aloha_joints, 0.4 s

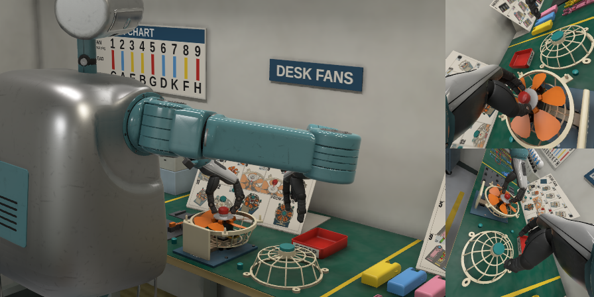R joints 83 65 -87 108 93 -48 -19, 471 -237 968, 0 0 -100, 54 84 0, 44, tips 15 6 124, 16 87 125, 6 44 74. L joints 86 25 -100 101 49 -52 53, 491 8 913, -1 1 -100, -79 62 1, 35, tips 15 -22 124, 24 -72 126, 7 -72 125. Torso joints 333. Base. Camera -754 -1112 1478, 72 65 -23, 67 -74 1
[1.495, 0.437, -1.752, 1.762, 0.854, -0.904, 0.924, 0.37, 0.015, -0.022, 0.124, 0.024, -0.072, 0.126, 0.007, -0.072, 0.125, 1.451, 1.138, -1.519, 1.891, 1.627, -0.832, -0.323, 0.46, 0.015, 0.006, 0.124, 0.016, 0.087, 0.125, 0.006, 0.044, 0.074, 0.333, 0.000, 0.000, 0.000]

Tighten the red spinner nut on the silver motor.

[1.382, 0.206, -1.641, 1.698, 0.637, -1.609, 1.770, 0.37, 0.015, -0.022, 0.124, 0.024, -0.072, 0.126, 0.007, -0.072, 0.126, 1.450, 1.137, -1.519, 1.889, 1.627, -0.831, -0.324, 0.47, 0.015, 0.006, 0.124, 0.016, 0.087, 0.125, 0.006, 0.044, 0.074, 0.333, 0.000, 0.000, 0.000]
